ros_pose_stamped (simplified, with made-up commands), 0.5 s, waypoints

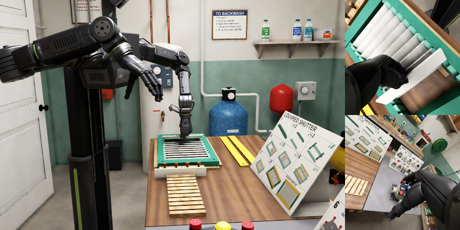R 400 -440 413, 0 0 -100, 100 0 0, 81, tips 13 -10 103, 18 89 104, 3 90 105, -11 90 102, -24 88 86. L 277 318 78, -25 62 -74, -28 69 67, 0, tips 13 -34 104, 20 -46 105, 5 -46 105, -8 -35 48, -18 -34 43. Base. Camera 747 -1185 539, -32 92 -21, 94 33 -2
right_pose: {position: {x: 0.4005, y: -0.4395, z: 0.4133}, orientation: {x: -0.707, y: -0.707, z: 0.001, w: 0.001}}
right_gripper: {position: 0.0806}
right_thumb: {thumb_x: 0.0126, thumb_y: -0.0104, thumb_z: 0.1033}
right_index: {index_x: 0.0177, index_y: 0.0890, index_z: 0.1043}
right_middle: {middle_x: 0.0033, middle_y: 0.0896, middle_z: 0.1053}
right_ring: {ring_x: -0.0105, ring_y: 0.0899, ring_z: 0.1022}
right_little: {little_x: -0.0237, little_y: 0.0878, little_z: 0.0858}
left_pose: {position: {x: 0.2769, y: 0.3179, z: 0.0784}, orientation: {x: 0.180, y: -0.916, z: -0.352, w: 0.068}}
left_gripper: {position: 0.0000}
left_thumb: {thumb_x: 0.0126, thumb_y: -0.0338, thumb_z: 0.1038}
left_index: {index_x: 0.0201, index_y: -0.0458, index_z: 0.1051}
left_middle: {middle_x: 0.0052, middle_y: -0.0458, middle_z: 0.1052}
left_ring: {ring_x: -0.0083, ring_y: -0.0346, ring_z: 0.0480}
left_little: {little_x: -0.0181, little_y: -0.0342, little_z: 0.0433}
base: {forward: 0.0000, left: 0.0000, turn_left: 0.000}

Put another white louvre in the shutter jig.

right_pose: {position: {x: 0.4002, y: -0.4392, z: 0.4135}, orientation: {x: -0.707, y: -0.707, z: 0.001, w: 0.001}}
left_pose: {position: {x: 0.2704, y: 0.3318, z: 0.0674}, orientation: {x: 0.191, y: -0.922, z: -0.326, w: 0.090}}
left_thumb: {thumb_x: 0.0196, thumb_y: -0.0708, thumb_z: 0.0788}
left_index: {index_x: 0.0151, index_y: -0.0248, index_z: 0.0931}
left_middle: {middle_x: 0.0035, middle_y: -0.0258, middle_z: 0.0924}
left_ring: {ring_x: -0.0084, ring_y: -0.0347, ring_z: 0.0477}
left_little: {little_x: -0.0181, little_y: -0.0352, little_z: 0.0423}
base: {forward: 0.0001, left: 0.0000, turn_left: 0.000}
